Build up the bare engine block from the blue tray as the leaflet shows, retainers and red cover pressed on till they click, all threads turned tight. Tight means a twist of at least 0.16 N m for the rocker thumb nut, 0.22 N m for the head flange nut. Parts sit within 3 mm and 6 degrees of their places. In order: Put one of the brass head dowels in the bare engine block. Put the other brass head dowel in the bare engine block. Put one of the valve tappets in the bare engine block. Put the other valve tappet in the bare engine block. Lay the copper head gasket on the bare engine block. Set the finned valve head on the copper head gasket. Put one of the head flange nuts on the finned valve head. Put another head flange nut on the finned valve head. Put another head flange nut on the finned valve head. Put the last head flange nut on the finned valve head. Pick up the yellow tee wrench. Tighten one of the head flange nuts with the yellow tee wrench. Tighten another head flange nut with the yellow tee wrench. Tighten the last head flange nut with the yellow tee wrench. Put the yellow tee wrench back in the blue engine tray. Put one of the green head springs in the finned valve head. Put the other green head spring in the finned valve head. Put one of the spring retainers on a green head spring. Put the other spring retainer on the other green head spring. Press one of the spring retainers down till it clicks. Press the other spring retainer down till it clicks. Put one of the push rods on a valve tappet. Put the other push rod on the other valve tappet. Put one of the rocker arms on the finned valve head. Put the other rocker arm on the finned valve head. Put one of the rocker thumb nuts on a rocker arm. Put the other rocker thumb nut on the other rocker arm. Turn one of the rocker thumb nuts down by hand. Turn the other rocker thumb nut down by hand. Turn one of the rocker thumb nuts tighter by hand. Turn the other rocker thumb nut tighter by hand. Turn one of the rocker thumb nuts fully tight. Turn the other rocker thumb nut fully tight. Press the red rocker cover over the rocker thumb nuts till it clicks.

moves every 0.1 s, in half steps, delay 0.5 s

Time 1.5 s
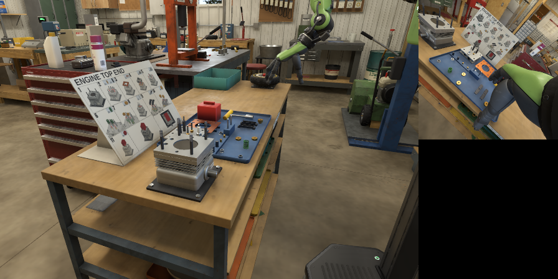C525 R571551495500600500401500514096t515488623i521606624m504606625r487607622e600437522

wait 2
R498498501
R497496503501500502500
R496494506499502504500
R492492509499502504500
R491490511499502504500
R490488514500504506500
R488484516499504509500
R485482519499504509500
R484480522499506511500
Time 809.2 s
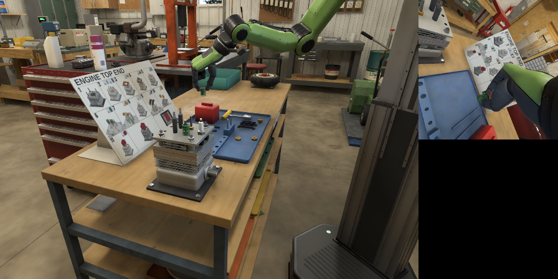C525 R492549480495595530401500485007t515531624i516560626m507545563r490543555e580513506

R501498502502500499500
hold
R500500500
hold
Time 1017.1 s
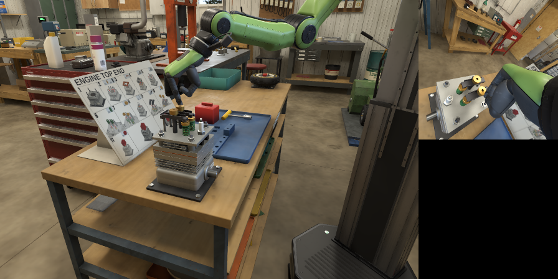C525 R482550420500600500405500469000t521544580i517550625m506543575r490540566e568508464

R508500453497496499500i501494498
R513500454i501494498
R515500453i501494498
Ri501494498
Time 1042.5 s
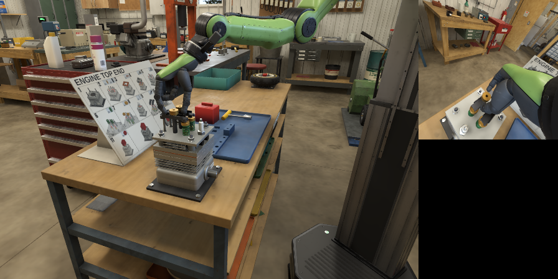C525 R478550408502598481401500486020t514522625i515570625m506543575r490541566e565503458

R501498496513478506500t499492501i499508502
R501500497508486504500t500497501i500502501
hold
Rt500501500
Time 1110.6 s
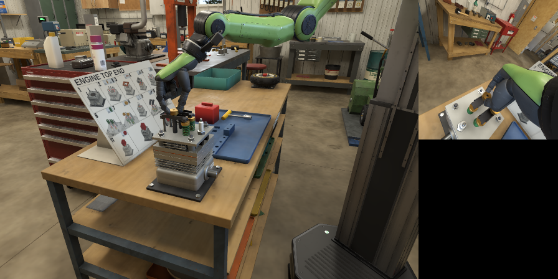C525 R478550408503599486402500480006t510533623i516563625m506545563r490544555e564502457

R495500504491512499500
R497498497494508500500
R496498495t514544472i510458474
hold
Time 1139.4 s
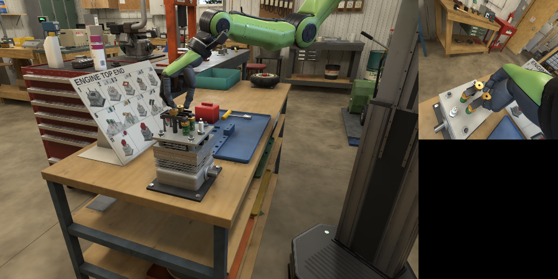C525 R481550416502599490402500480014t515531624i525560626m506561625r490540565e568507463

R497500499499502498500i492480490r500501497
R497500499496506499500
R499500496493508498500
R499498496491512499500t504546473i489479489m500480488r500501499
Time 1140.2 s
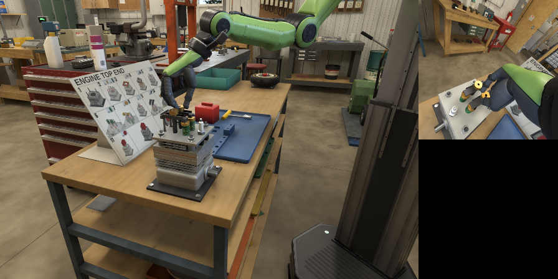C525 R481550416502599489402500483010t518533624i530556625m504558624r490541557e568507463

R498500492497502499500
hold
hold
R498500494496504499500
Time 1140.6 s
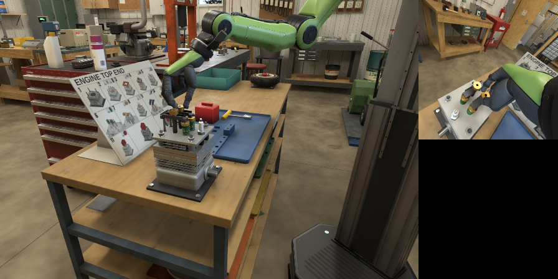C525 R481550416501598481400500492011t517533624i529559625m505560625r490542556e569508465

R498500494492508501500
R498500494489510499500
R498500494491510499500
hold
hold
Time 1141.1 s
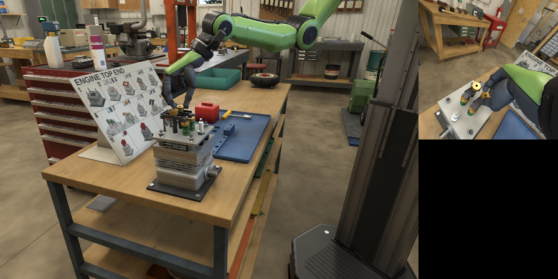C525 R481550417501598480400500494013t516533624i525561626m506559624r489543555e569509465

R500500494494504500500
R500500494490508501500
R498502494490510501500
R498502494491508499500
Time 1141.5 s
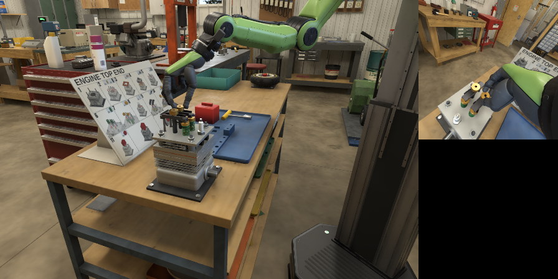C525 R481550417500597475400500501013t515532624i525561626m506560625r489543555e570509466

R500502494494506500500
hold
Ri495479489m498477486
hold
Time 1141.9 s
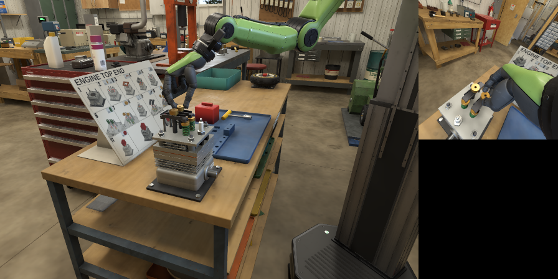C525 R481550417498596471400500505013t515532624i525561626m506560625r489543555e571510467

Rt505535483i496484492m499482490
Rt501513496i498495498m500494497
Rt500499500i499501500m499500500
Rt500498500i499503500m498502500
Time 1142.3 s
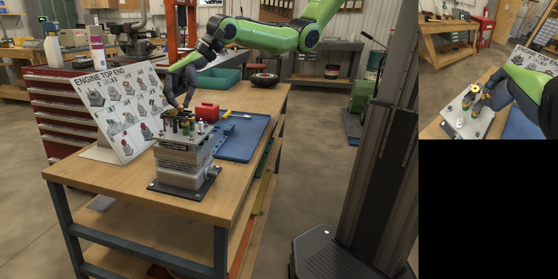C525 R481549417497594467400499508010t514533624i524556624m507560625r489543555e571511467

Rt501498499i500505500m499504500
Rt501498499i501506501m500505500
R499504498t502494500i501513502m500506500r500498505
Ri500513502m500504500r501499505
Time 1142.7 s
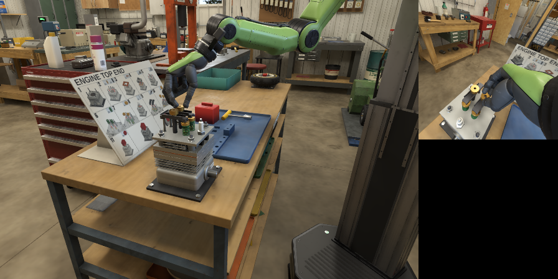C525 R481549416497594467400500508012t513532624i525556624m508561625r489543555e571511467

Rt501497501i499507501r500500506
Rt500500501i499500500r500499506
Rt500502500
hold
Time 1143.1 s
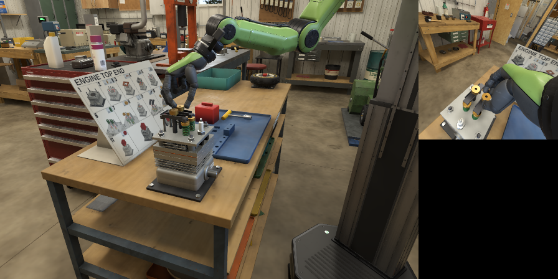C525 R481550416497594467400500508020t514528623i525561624m506566625r489543556e571511467

R502498499t500501500r500500501
R500486500
R500472500502500499500
R499464498
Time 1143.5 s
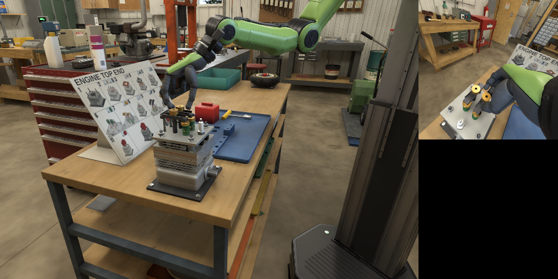C525 R481550416497594467400500508030t515524624i524569625m506569625r490541564e571511467

R501466497
R500478500
hold
hold
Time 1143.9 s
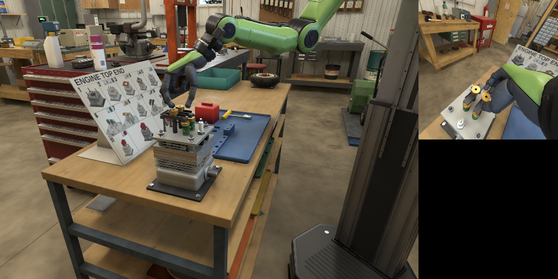C525 R481548416497595468400500508028t515525624i524568625m506569625r490540566e571511467

hold
R497494522506500500500
R494488548512502498500
R491492576518504498500
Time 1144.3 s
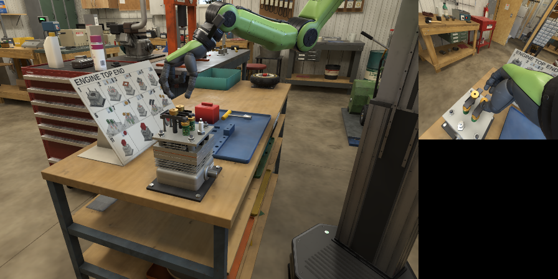C525 R481542416497595468400500508028t515525624i524568625m506569625r490540566e570510467

R489500596523504499500
R488504609527502498500
R490502608526502496500
R494498607526504496500
R497494608526504496500
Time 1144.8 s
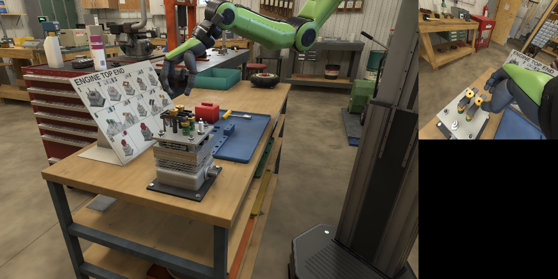C525 R480541423498596474400500509028t515525624i524568625m506569625r490540566e569510471

R499490608526502496500
R500488605526502496500
R502496585522502497500
R502500560516500497500
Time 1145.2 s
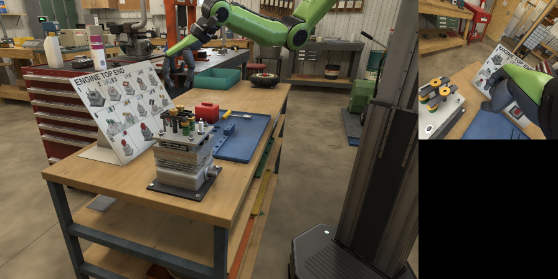C525 R478541446499600492401500511028t515525624i524568625m506569625r490540566e567509483

R502502531
hold
hold
R500500500500500500500
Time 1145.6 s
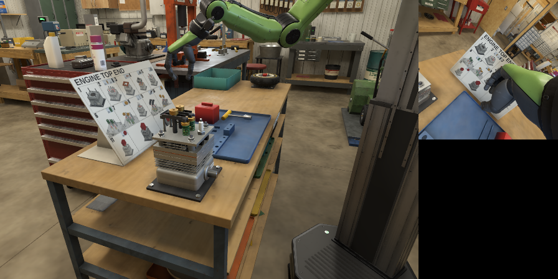C525 R478540466501600509401500513028t515525624i524568625m506569625r490540566e566507492

B500500501
B500500509
B500500525
R501500496 B500500543
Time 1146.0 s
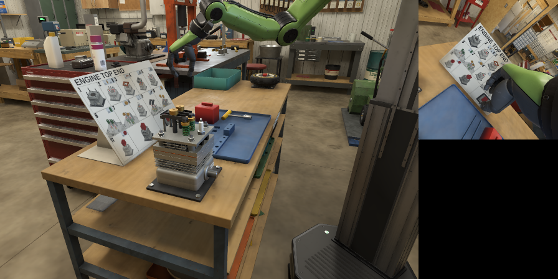C525 R478540474502599516401500514028t515525624i524568625m506569625r490540566e566507497

B500500557
R500498494 B500500564
B500500566
B500500563
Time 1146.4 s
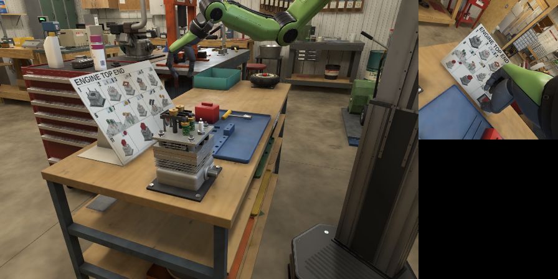C525 R477540469502599516401500511028t515525624i524568625m506569625r490540566e565507494

B500500553
R501500502 B500500539
B500500522
R499500503
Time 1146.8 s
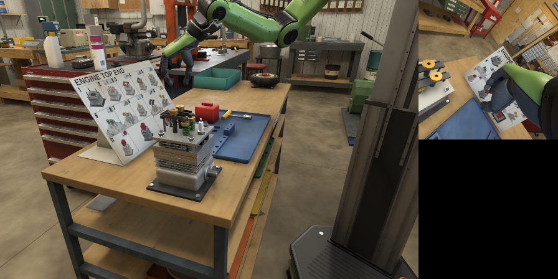C525 R478540436499599516400500492028t515525624i524568625m506569625r490540566e559507476

R499500504
hold
hold
hold
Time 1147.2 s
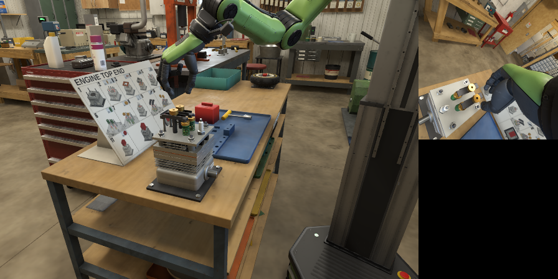C525 R482540415497599516402500481028t515525624i524568625m506569625r490540566e558507465

hold
R500514500500498500500
R500526500
R502522499500498500500
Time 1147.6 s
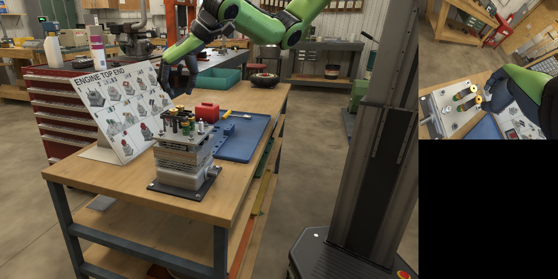C525 R482540415497599516402500480028t515525624i524568625m506569625r490540566e557507465

hold
hold
hold
hold
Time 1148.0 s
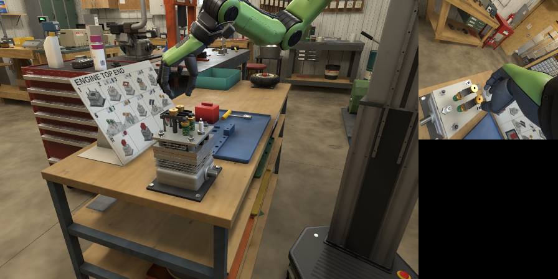C525 R482543415497599516402500480028t515525624i524568625m506569625r490540566e558507465

R499512503500500500500
R497524503498500501500
R498530501
R500526500498500501500
R500516500
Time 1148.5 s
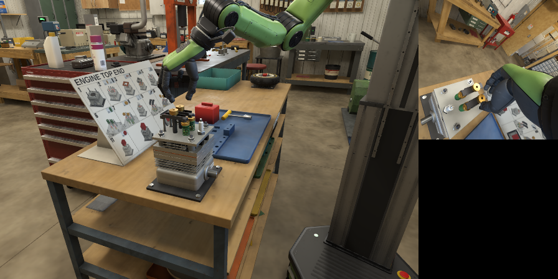C525 R482544415497599516402500479028t515525624i524568625m506569625r490540566e558507465

R500506500500500500500
hold
hold
hold
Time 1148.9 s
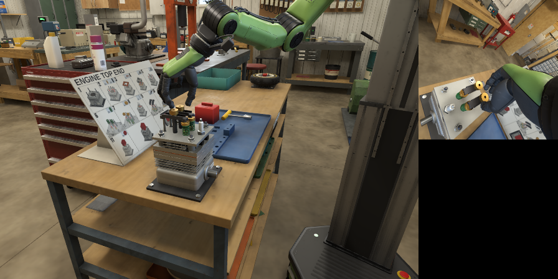C525 R481549415497599515402500479028t515525624i524568625m506569625r490540566e559508465

hold
hold
R499498498
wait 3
Rt500505500i500496500m500495500
hold
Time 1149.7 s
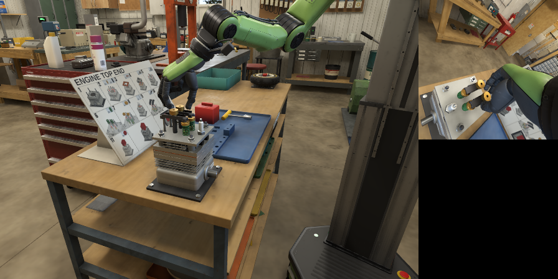C525 R481550415497599514402500479028t515525624i524568625m506569625r490540566e560508465

Rt500505500i500496500m500495500
Rt500499500i500496500m500495500
Rt500499500i500496500m500495500
Ri500495500m500499500
Ri500495500
Ri500497500m500501499
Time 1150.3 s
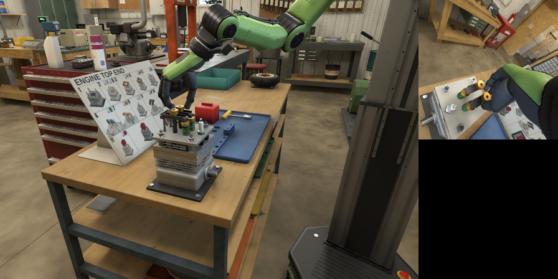C525 R481550415497599514402500479021t515529625i524565625m506564625r490540566e560508465

Rt502520494i498492497m499489496r500500499
Rt504537484i497483492m499481491r500500497
Rt505539481i497481491m499480490
Rt503534485i497483493m499483492r500500497
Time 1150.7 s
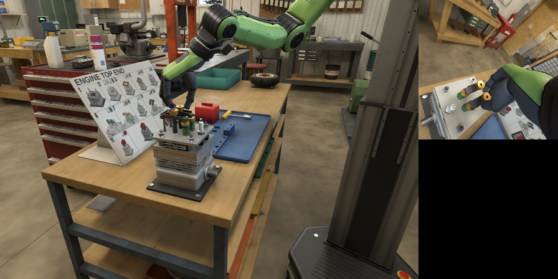C525 R481550415497599514402500479019t515527625i524561626m506562626r490540566e559508465

Rt503538481i495482492m498481490r500500497
Rt504542477i495480490m497479488
Rt504541478r500501497
Rt503538482i495484493m496480490
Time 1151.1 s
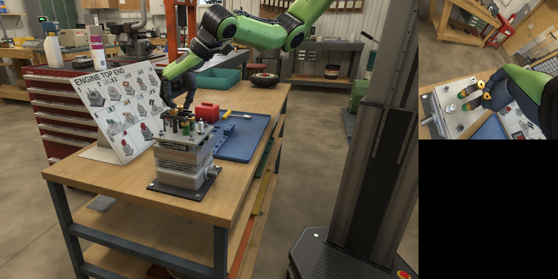C525 R481550415497599514402500479013t516531624i524559625m507560625r490541564e559508465

Rt500539480m496483491r500501497
Rt501542477i492482492m498482490
R497500499498504501500t505544474i495477489m502480488r500501498
R498500501493510498500t505544474m501479487
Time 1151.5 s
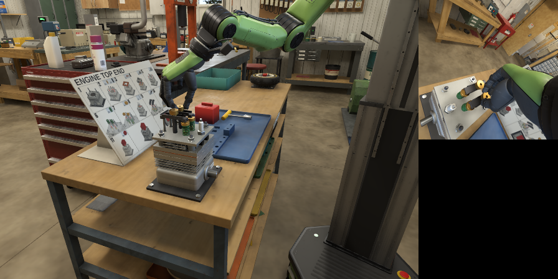C525 R481550416497599515402500480012t520531624i530557624m509558624r490541560e559508465

R499500498491516497500m498478487r500501499
R501500497489520497500t502543476i495477489m498480489
R501500497487520498500t501536482i497481491m499484491r500501499
R500500500487518500500t503537481m500482490
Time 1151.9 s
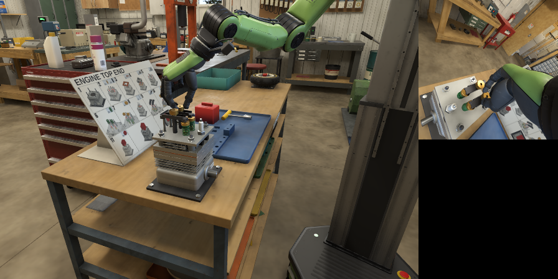C525 R481550415497599514402500479012t517532624i526559625m506559625r490542557e560508465

R498500501491514499500t506541478i493484493m500479488
Rt506537482i495484493m501480490
Rt508540478i495482492m501478488
Rt509544474i495479490m500475486
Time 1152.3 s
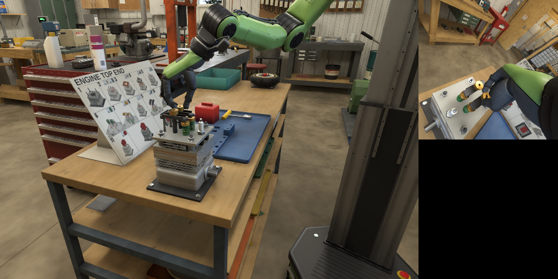C525 R481550415499600507400500492011t515532624i527556624m505559625r489543556e559508466

Ri497477489m501476486
R500500500498502501500t508543476i499477489m500478488
R500500500496508499500t508545474i497476488m499477487
R501500502493512498500
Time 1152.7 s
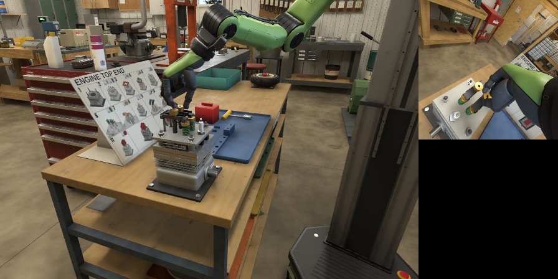C525 R481550415500600502400500499012t512532624i523559625m504560625r489544555e559508466

R501500502491514499500m500477486
R501500502490514501500t508542476i495479490m499478487
R501500502490512501500t507536482i495483492m499481490
R500500500494508500500t507533485i495485494m499483492
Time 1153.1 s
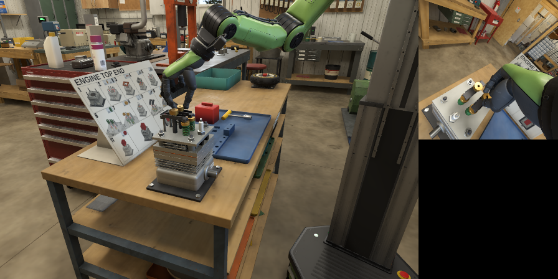C525 R481550415500600501400500502013t512532624i522559625m504560625r489544555e559508466

R501500497497504499500i495485493m498483491
hold
Rt507534485
Rt509538481i496481492m497481490
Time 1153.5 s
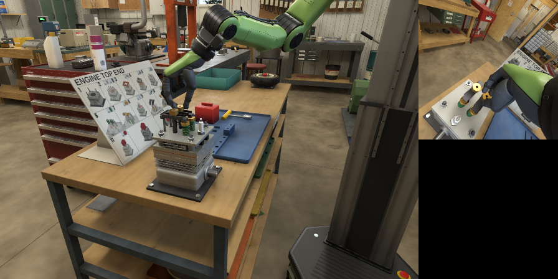C525 R481550416499600495401500510012t513531624i526558625m507560625r489544555e560509467

Rt510542477i496479490m497478488
Rt511546474i495477489m499476487
R500500500496506501500
R502500499492510501500m500477487
R502500499492510501500t511545473
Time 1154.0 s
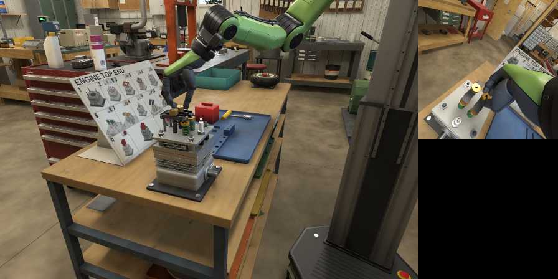C525 R481550416499600493401500513013t513531624i524559625m508560625r489544555e560509468

R499502498494508500500
R499502498
hold
hold
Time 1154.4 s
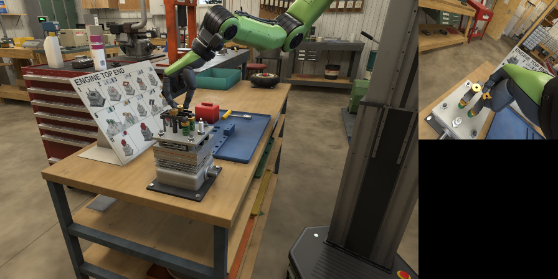C525 R481550416499600492401500514012t513532624i526557625m505559625r489544555e560509468

hold
Rt510537482i493482491m500481490
Rt503513496i497494498m500493497
Rt500499500i500501500m501501500
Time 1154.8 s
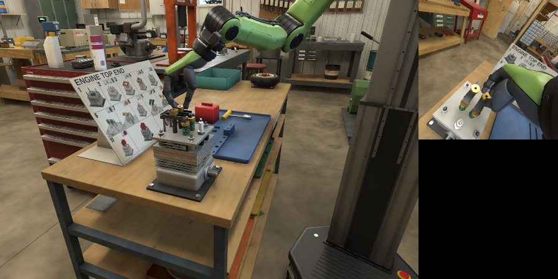C525 R481550416497599488402500520011t512532623i527557624m505560625r489544555e560509469

Rt500498500i500502500m502504501
Rt500497500i500503500m501505501
R501500497t500497500i500504500m500505500
Rt502494500i499508500m500509500r500498504
Rt503496500i498507500m501507500r500499505
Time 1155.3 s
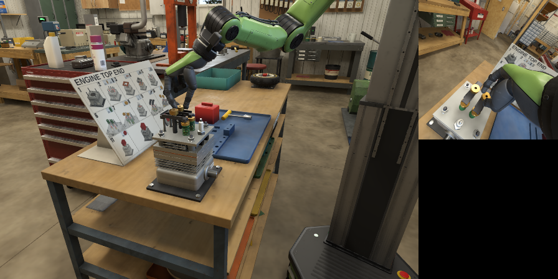C525 R481550416497599488402500520012t512531624i528558625m504558624r489544555e560509469

Rt502499500i497505500m501503500r500499505
Ri498502501m501499500r500499506
Rt501501501i498501501
Rr500499504
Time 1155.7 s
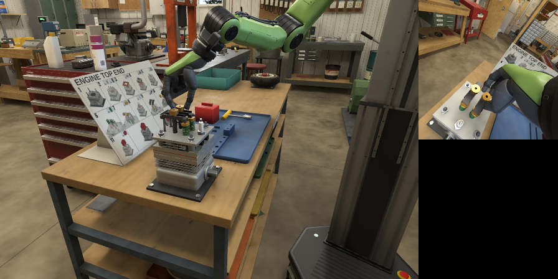C525 R481550415498599488402500520019t512528624i528561625m505563625r489544555e560509468

hold
hold
hold
R499500498504494499500
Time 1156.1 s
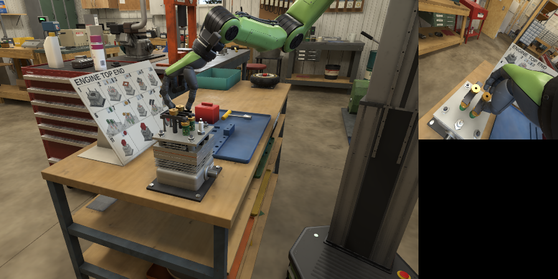C525 R481550415498599488402500520029t514525624i525568625m506569625r490542562e560509468

R501500497510486499500
R501500496515480500500
R501500496518476498500
R501500496518474498500
R501500497517472501500
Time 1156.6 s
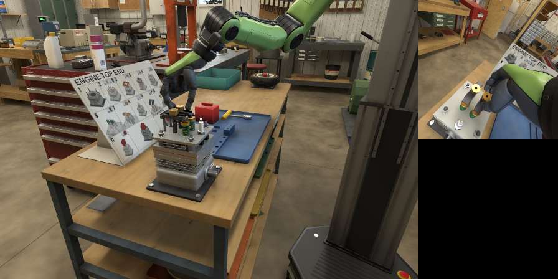C525 R481550415498599488402500520028t515525625i524568626m506568625r490541565e560509468

R501502497517472501500
R501502497517474501500
R501502497513478502500
R499502498509484501500
